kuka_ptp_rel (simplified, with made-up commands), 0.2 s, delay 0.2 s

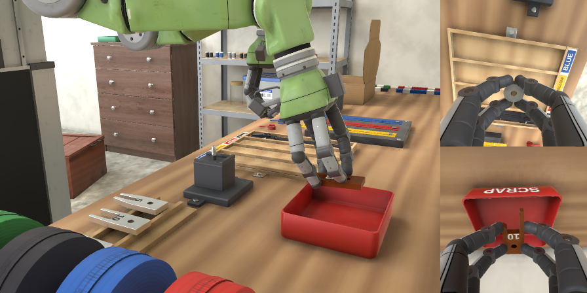R joints -23 23 25 44 16 -85 -40, 649 6 81, 36 0 -93, 1 100 0, 24, tips 19 -20 145, 18 20 146, -18 18 146, -18 -17 146. L joints 5 -4 26 91 120 148 121, 460 234 113, 0 0 -100, -99 -12 0, 1, tips 19 8 146, 18 -9 146, -18 -8 146, -18 8 146. Torso joints 804. Base. Camera 779 -559 289, -46 84 -29, 88 48 -1

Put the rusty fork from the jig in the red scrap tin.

R: PTP_REL {A1 0.05, A2 1.46, A3 -2.76, A4 -1.62, A5 -1.50, A6 3.65, A7 -0.90}
R: GRIP(9.0)
L: PTP_REL {A1 0.00, A2 -0.49, A3 1.31, A4 -0.15, A5 -1.28, A6 1.55, A7 -1.27}
L: GRIP(0.0)
SET_torso({t1 -4.8})
